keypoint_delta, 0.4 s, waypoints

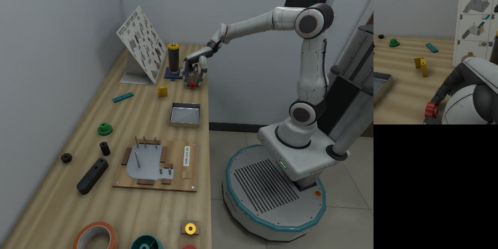R 41 598 909, -8 79 -61, -100 -3 9, 12, tips 20 43 176, 22 89 178, 9 64 89, -14 61 79, -31 60 72. Base. Camera 1481, 1 70 71, 100 -2 0

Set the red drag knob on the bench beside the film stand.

R501504500487500502510500500t501509498i501490498m500500499r500500500l501500501 B500500500
